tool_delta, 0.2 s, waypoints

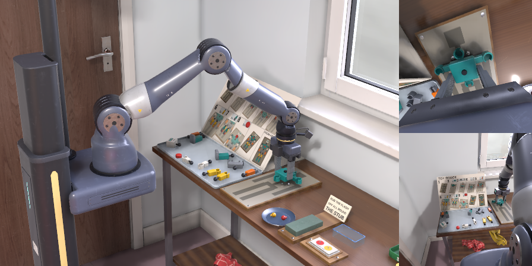R 293 985 1870, 0 100 0, 54 0 -84, 55. Base. Camera 1032, 0 41 91, 100 0 0

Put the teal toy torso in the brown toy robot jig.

R500498512500500500490 B500500500
